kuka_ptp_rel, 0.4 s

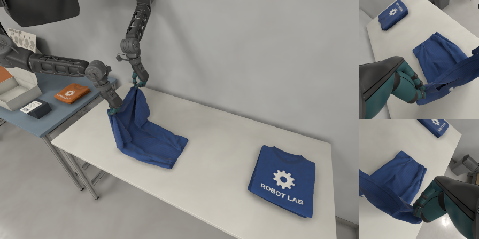R joints 62 9 -81 58 58 -69 30, 579 -9 1100, -39 -15 -91, 85 32 -42, 0, tips 17 41 123, 22 51 126, 3 46 125, -12 46 122. L joints 83 42 -114 96 67 -60 84, 504 188 1114, -39 -15 -91, -85 -31 42, 0, tips 16 -36 125, 22 -49 125, 4 -48 125, -13 -47 122. Torso joints 676. Base. Camera 1359 -279 1745, -53 49 -69, 68 73 0

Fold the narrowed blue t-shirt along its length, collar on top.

; hold
